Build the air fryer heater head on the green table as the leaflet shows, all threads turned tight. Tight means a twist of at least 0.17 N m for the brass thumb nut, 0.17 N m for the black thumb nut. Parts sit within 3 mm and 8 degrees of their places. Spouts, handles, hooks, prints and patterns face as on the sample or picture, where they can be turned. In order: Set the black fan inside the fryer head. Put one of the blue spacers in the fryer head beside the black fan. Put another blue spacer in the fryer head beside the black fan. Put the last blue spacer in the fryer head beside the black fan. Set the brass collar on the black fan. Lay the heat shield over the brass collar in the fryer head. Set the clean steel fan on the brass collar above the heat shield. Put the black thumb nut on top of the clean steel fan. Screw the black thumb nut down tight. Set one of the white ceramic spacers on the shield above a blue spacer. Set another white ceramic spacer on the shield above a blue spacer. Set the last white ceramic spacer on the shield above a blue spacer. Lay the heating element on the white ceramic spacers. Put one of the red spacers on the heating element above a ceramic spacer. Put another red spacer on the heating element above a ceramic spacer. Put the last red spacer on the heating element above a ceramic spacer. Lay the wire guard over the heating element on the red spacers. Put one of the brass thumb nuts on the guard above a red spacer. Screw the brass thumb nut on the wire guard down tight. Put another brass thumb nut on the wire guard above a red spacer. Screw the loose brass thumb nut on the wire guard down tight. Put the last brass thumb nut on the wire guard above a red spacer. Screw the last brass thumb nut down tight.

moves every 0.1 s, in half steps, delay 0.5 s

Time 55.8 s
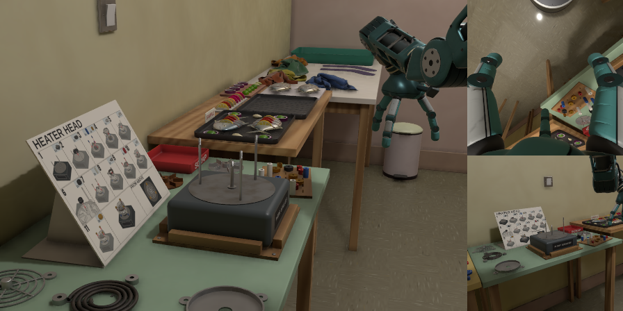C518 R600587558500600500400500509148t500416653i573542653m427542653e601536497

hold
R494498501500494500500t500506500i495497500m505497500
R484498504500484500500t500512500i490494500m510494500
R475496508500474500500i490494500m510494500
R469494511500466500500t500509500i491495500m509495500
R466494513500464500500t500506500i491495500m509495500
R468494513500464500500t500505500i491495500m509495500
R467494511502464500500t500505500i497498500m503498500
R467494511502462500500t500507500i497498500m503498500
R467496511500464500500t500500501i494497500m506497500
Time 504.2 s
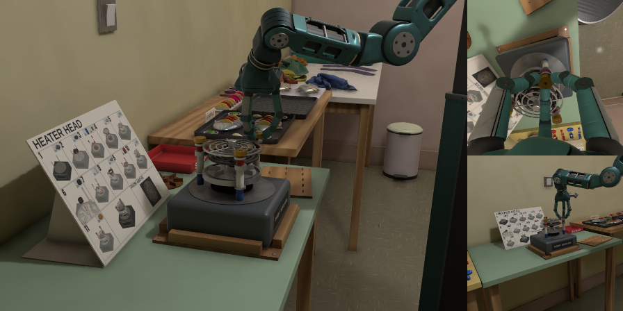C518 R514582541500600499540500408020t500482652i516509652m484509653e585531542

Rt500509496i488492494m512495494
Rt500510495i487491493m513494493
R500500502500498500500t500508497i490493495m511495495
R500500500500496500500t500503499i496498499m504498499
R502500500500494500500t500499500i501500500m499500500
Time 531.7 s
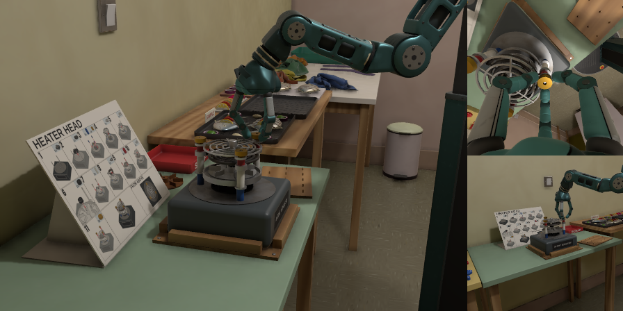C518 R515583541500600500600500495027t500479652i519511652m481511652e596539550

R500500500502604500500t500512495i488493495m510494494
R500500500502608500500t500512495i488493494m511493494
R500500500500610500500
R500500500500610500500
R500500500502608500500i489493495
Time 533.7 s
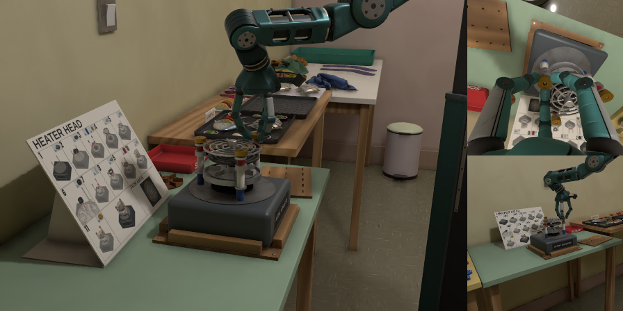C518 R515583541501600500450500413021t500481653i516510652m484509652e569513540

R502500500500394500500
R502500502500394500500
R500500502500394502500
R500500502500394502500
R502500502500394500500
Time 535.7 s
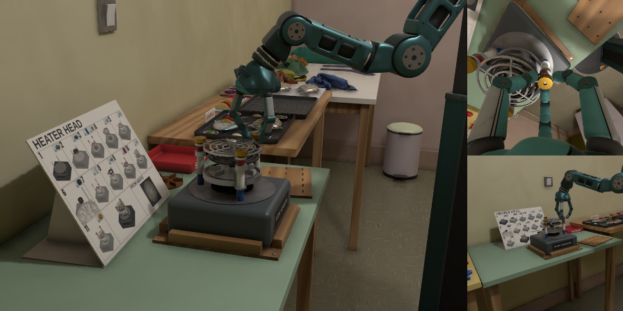C518 R515583541500600500600500495028t500478653i520511653m481511653e596539550

R502500500500604500500t500512494i487493493m513492493
R502500500502608500500
R502500500502608498500m512493494
R502498500502608498500
R502498500500608500500
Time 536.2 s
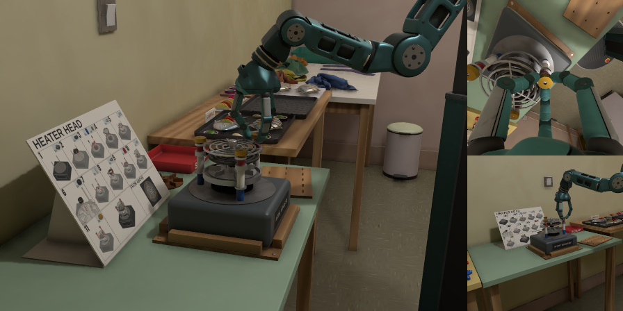C518 R515583541500600500597500476022t500481653i517510653m483510653e595539548

R502498498500608500500
R502498498500608498500
R502498498502600498500
R502498498502564498500
R502498498500526500500
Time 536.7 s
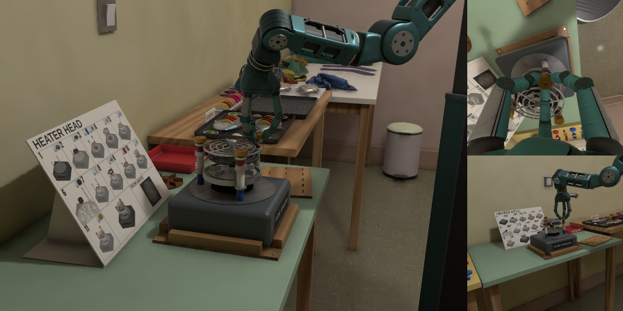C518 R514583541500600499536499407020t500482653i516509652m484509652e584530542

hold
hold
R502498498500496500500t500508497i491494496m509494496
R502498498500492500500t500503499i497498499m503498499
R502498498500482500500t500499500i501500500m499500500
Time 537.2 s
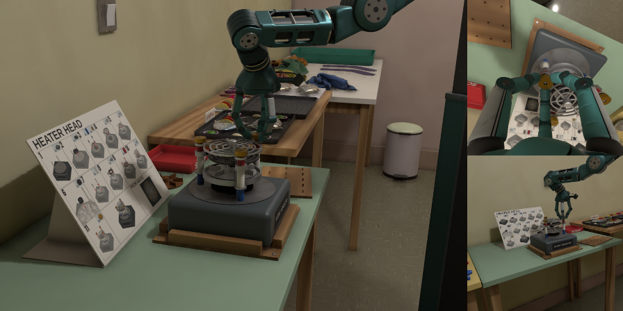C518 R515583541500600500453501412020t500482652i516509652m484509652e570514540

R502498498500468500500t500499500i501501500
R500500498498440500500t500498499i502501499m499501499
R500500498498410500500t500498499m498501499
R502500500500396500500t500495500i504502500m496502500
R502500500500394502500t500495500
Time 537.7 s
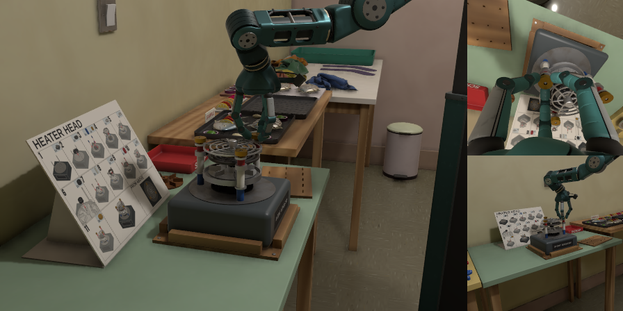C518 R515583541500600500452500412021t500482653i517510653m484509653e570514540

R500500500500394502500t500497500
R500500502500394502500
R501500504500396500500
R502500502500396500500
R500500500500396500500
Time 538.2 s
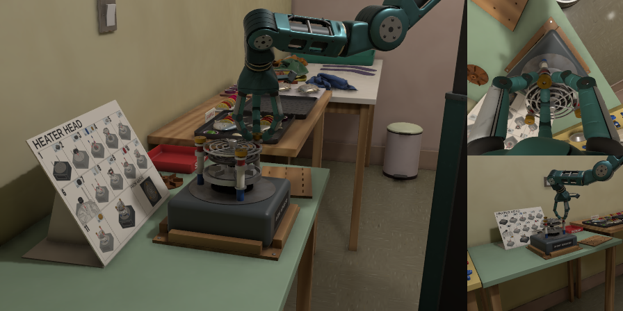C518 R515583541501600499511499401027t500477652i519511652m481511652e580526541

R500500502500402502500
R498500502500438502500
R500500502500476502500
hold
hold
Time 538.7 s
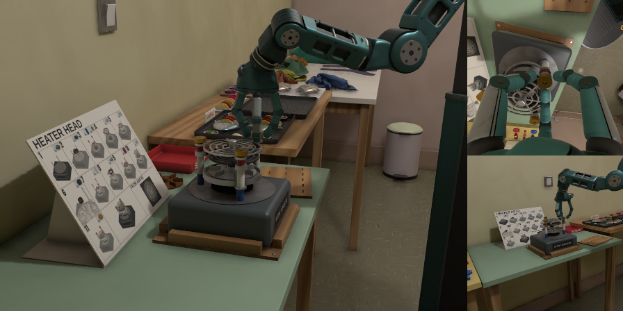C518 R515583541501600500588499452033t500474653i521512652m479512653e593537546

R500500498498504498500t500503500i498499500m503498500
R500500500500506498500t500505500i496498500m505497500
R500500500500506500500t500505500
R502500500500506500500t500505500i496498500m505497500
R502500500500508500500t500505500i496497500m505497500
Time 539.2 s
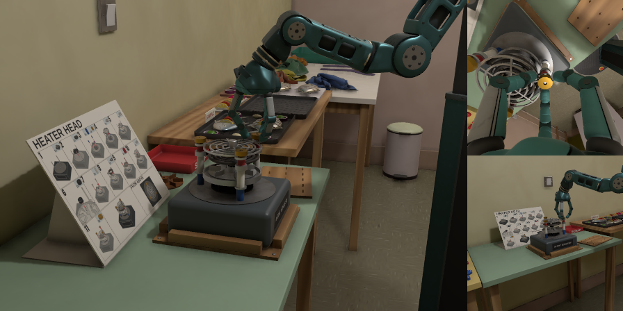C518 R515582541500600500600500497033t500474653i521512652m479512653e596540550

R500500500500516500500t500503500i500500499m501499499
R500502500500550498500t500504498i495497498m506497497
R502502500500586498500t500507496i491495495m510494494
R502500500502604500500t500510495i487493494m514492493
R500500500502608500500
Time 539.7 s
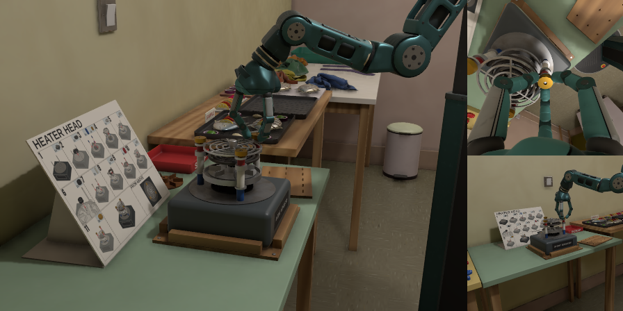C518 R515582541500600500600500492024t500480653i518511653m483510653e596539550

R500500500502608500500i490494495
R500498500502610500500
R500498500500610500500
R500500500500608500500
R500498500500608500500
